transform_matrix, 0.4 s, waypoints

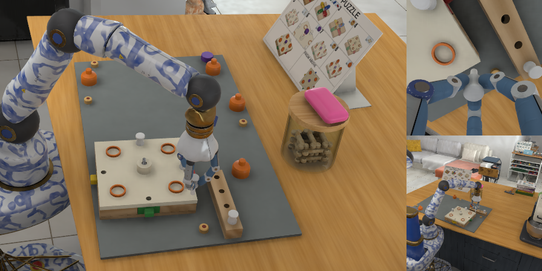R 424 -314 122, 0 0 -100, 35 -94 0, 14, tips 0 -16 146, 12 7 146, -12 7 146. Base. Camera 17 -1304 1152, 30 71 -64, 94 -32 9
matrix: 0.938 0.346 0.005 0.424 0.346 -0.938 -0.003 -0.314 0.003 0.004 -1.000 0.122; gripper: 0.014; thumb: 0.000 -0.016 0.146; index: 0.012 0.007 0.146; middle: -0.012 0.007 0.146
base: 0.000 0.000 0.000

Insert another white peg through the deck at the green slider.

matrix: 0.938 0.346 -0.004 0.342 0.346 -0.938 0.002 -0.289 -0.003 -0.003 -1.000 0.118; gripper: 0.000; thumb: 0.000 -0.004 0.140; index: -0.003 -0.002 0.137; middle: 0.003 -0.001 0.137
